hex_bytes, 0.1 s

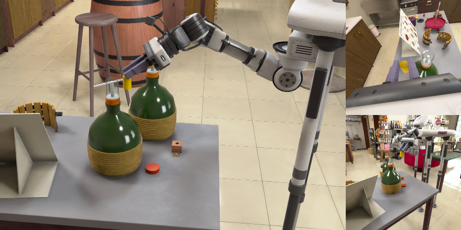R -116 452 1111, -82 54 -17, -20 0 98, 23. Base. Camera 819, 1 47 88, 100 -2 0

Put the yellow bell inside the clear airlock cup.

7EE8EE76D84A7FA7CBCDC800800800
